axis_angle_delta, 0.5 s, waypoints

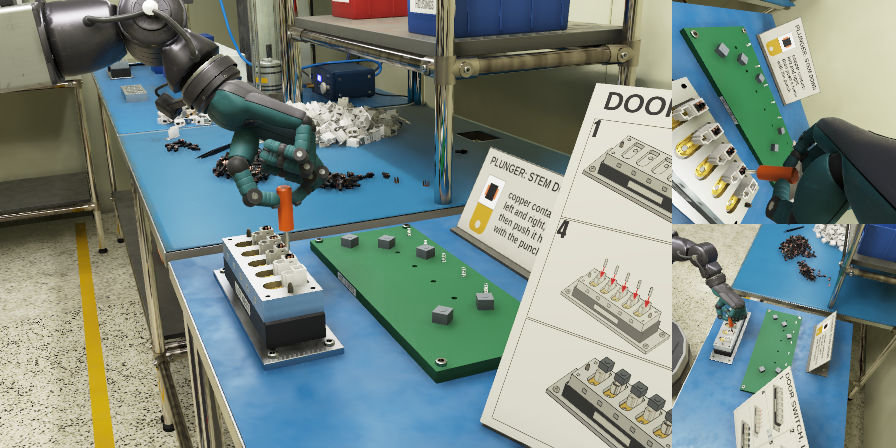R 693 -149 131, -4 -52 -85, 100 0 -5, 0, tips 18 35 104, 19 60 104, 7 32 71, -8 28 65, -17 31 56. Base. Camera 504 -839 368, 31 89 -34, 94 -34 -4

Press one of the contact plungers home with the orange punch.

position: 0.1 -0.1 -1.0; rotation: -0.27 -0.96 0.00 1.0; gripper: 0.0; thumb: 0.2 1.3 -0.8; index: 0.3 -1.3 -0.8; middle: 0.0 0.0 0.1; ring: 0.0 0.0 -0.1; little: 0.1 0.0 0.1
base: 0.0 0.0 0.0
